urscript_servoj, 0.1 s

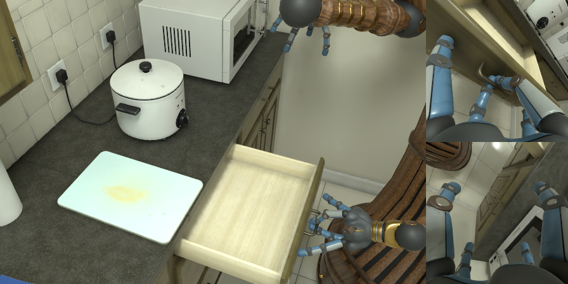R joints -9 105 76 147 80 93 96, 290 -527 1118, 22 -4 -98, 55 -82 15, 195, tips 0 -110 179, 109 0 179, 0 109 179, -109 0 179. L joints 12 -22 -7 126 56 -66 117, 535 49 818, 59 -72 -37, 23 -28 93, 0, tips 0 4 176, 121 -1 175, 11 -3 177, -124 0 174. Torso joints 315. Camera 1132 694 1896, -28 -69 -67, -93 38 -1
servoj([-0.1530, 1.8297, 1.3251, 2.5615, 1.3981, 1.6280, 1.6777]) # right
rq_move(0) # right
set_thumb([0.000, -0.110, 0.179]) # right
set_index([0.109, 0.000, 0.179]) # right
set_middle([0.000, 0.109, 0.179]) # right
set_ring([-0.109, 0.000, 0.179]) # right
servoj([0.2019, -0.3766, -0.1142, 2.1917, 0.9771, -1.1484, 2.0467]) # left
rq_move(255) # left
set_thumb([0.000, 0.004, 0.176]) # left
set_index([0.121, -0.001, 0.175]) # left
set_middle([0.011, -0.003, 0.177]) # left
set_ring([-0.124, 0.000, 0.174]) # left
set_torso([0.315])

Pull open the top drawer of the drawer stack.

servoj([-0.1539, 1.8292, 1.3250, 2.5621, 1.3987, 1.6278, 1.6780]) # right
servoj([0.2185, -0.4160, -0.0298, 2.2253, 1.0578, -1.2497, 1.9811]) # left
set_thumb([0.000, -0.018, 0.159]) # left
set_index([0.120, 0.000, 0.176]) # left
set_middle([0.000, 0.032, 0.147]) # left
set_ring([-0.129, 0.000, 0.171]) # left
